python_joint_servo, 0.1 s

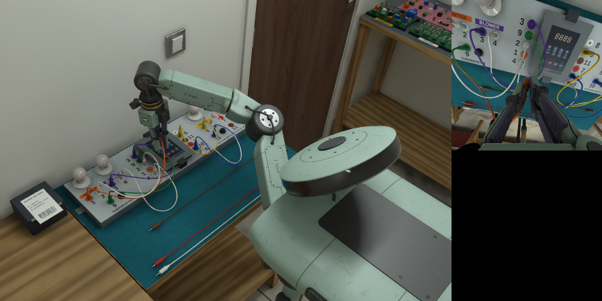R joints 43 115 -78 77 -64 111 27, 742 0 1031, -10 -2 -99, 25 -97 0, 11. Torso joints 584. Base. Camera -166 676 2112, 48 -52 -70, -70 -71 5
arm.servo_j([0.743, 2.014, -1.364, 1.348, -1.113, 1.944, 0.471])
arm.gripper.move(0.011)
torso.move(0.584)
base.move(0.000, 0.000, 0.000)

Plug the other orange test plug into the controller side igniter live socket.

arm.servo_j([0.582, 1.998, -1.418, 1.230, -1.163, 1.965, 0.337])
arm.gripper.move(0.002)
